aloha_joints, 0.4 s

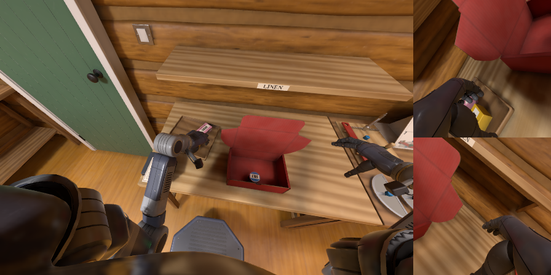R joints 88 33 -35 100 69 -88 -42, 416 -454 180, 33 11 -94, 91 22 35, 96, tips 15 -12 123, 21 106 124, 4 106 125, -13 107 122, -28 104 102. L joints -47 7 37 118 7 -82 -27, 440 92 91, 16 6 -99, -81 57 -9, 74, tips 15 -2 124, 21 -91 126, 3 -91 125, -12 -91 122, -27 -91 108. Torso joints 583. Base. Head 8 53. Camera 106 9 636, 59 8 -80, 14 -99 0
[-0.820, 0.118, 0.641, 2.066, 0.128, -1.432, -0.471, 0.77, 0.015, -0.002, 0.124, 0.021, -0.091, 0.126, 0.003, -0.091, 0.125, -0.012, -0.091, 0.122, -0.027, -0.091, 0.108, 1.534, 0.582, -0.608, 1.742, 1.210, -1.540, -0.736, 1.00, 0.015, -0.012, 0.123, 0.021, 0.106, 0.124, 0.004, 0.106, 0.125, -0.013, 0.107, 0.122, -0.028, 0.104, 0.102, 0.583, 0.000, 0.000, 0.000, 0.139, 0.926]

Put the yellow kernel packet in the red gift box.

[-0.777, 0.212, 0.662, 1.917, -0.129, -1.262, -0.260, 0.76, 0.015, -0.003, 0.124, 0.021, -0.091, 0.125, 0.004, -0.091, 0.125, -0.012, -0.092, 0.122, -0.027, -0.093, 0.108, 1.535, 0.582, -0.608, 1.743, 1.210, -1.541, -0.736, 1.00, 0.015, -0.012, 0.123, 0.021, 0.106, 0.124, 0.004, 0.106, 0.125, -0.013, 0.107, 0.122, -0.028, 0.104, 0.102, 0.583, 0.000, 0.000, 0.000, 0.137, 0.926]
